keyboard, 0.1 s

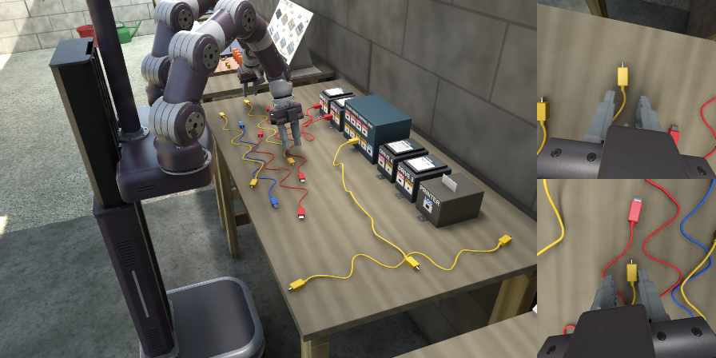R 35 663 1202, 14 95 -27, -88 -1 -48, 32. L -116 666 1665, -11 93 35, 96 1 29, 32. Base. Camera 732, -3 55 83, 100 6 0

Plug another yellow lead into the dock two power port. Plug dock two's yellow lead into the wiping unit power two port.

R> a5 f1 s1 k1 e2 l1 L> a7 f1 w4 q3
